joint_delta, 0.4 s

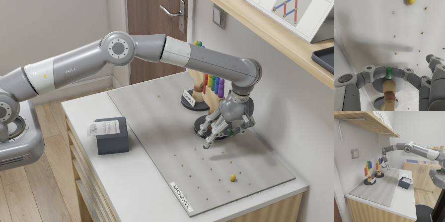R joints 1 68 -34 45 12 95 129, 780 -138 84, -3 16 -99, -99 9 5, 10, tips 0 -19 157, 30 96 176, 0 14 159, -30 97 175. Torso joints 735. Base. Camera 100 -1262 1127, 30 75 -59, 93 -37 0

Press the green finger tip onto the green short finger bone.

R568445590521493541227490t500516491i500498501m500476485r500499500 B500500500
